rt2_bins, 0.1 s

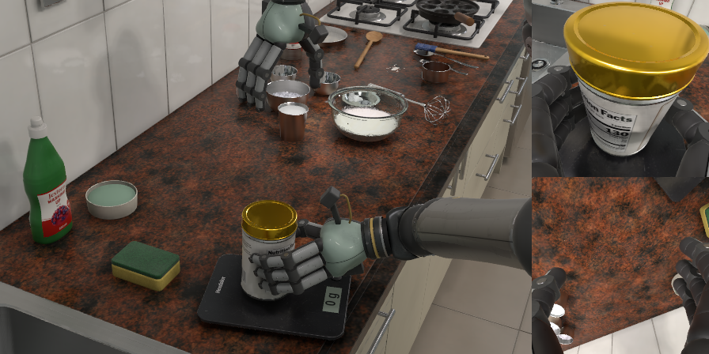R 482 -390 1181, 1 0 -100, 95 31 1, 111, tips 0 -65 145, 23 64 147, 0 64 147, -23 64 147. L 571 -193 1003, 84 -44 -31, -46 -89 -1, 70, tips 0 49 145, 23 -37 147, 0 -38 146, -23 -38 146. Camera 878 650 1657, -29 -82 -50, -95 32 2

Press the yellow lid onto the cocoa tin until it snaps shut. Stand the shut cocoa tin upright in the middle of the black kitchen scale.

0 128 128 128 128 128 128 28 128 128 128 128 128 128 128 128 128 128 128 128 128 127 124 128 128 128 144 128 128 128 128 128 128 128 128 128 128 128 128
